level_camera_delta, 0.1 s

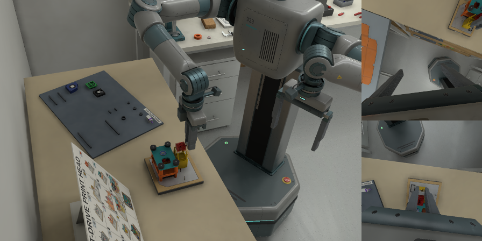R 71 932 950, 1 100 1, 33 0 -94, 19. L 375 792 859, 0 100 0, -74 0 67, 128. Base. Camera 1043, 3 66 75, 100 -4 0

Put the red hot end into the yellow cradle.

R500519500500499500481 L500500500500500500500 B500500500
